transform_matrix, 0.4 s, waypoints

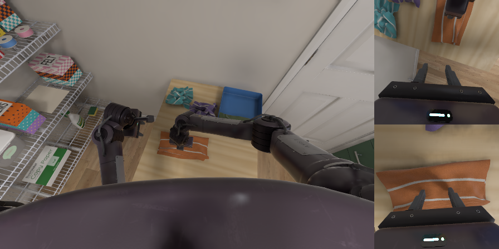R 424 7 786, 19 -6 -98, -21 -98 2, 58. L 447 196 943, 25 -7 -97, -96 10 -25, 45. Base. Camera 121 -2 1553, 49 -2 -87, -4 -100 0
right matrix: 0.960 -0.209 0.186 0.424 -0.202 -0.978 -0.057 0.007 0.194 0.017 -0.981 0.786; gripper: 0.058
left matrix: -0.112 -0.962 0.247 0.447 -0.993 0.097 -0.073 0.196 0.047 -0.254 -0.966 0.943; gripper: 0.045
base: 0.000 0.000 0.000

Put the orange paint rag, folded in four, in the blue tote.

right matrix: 0.960 -0.209 0.188 0.426 -0.202 -0.978 -0.055 0.007 0.195 0.015 -0.981 0.776
left matrix: -0.112 -0.962 0.247 0.447 -0.993 0.096 -0.074 0.196 0.047 -0.254 -0.966 0.943
